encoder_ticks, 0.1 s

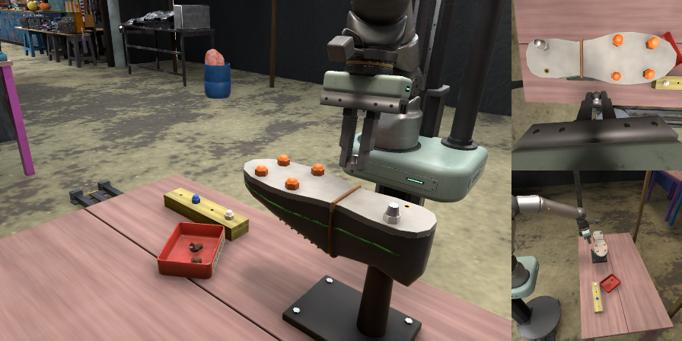R joints 14 22 37 103 -18 48 -154, 551 143 218, 21 6 -98, 8 -100 -4, 15. Torso joints 450. Base. Camera 1050 372 430, -71 -59 -40, -64 77 2
2205,2294,2464,3218,1839,2596,296,15,450,0,0,2048

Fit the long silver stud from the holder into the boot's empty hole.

2125,2377,2470,3052,1829,2771,227,0,449,0,0,2048
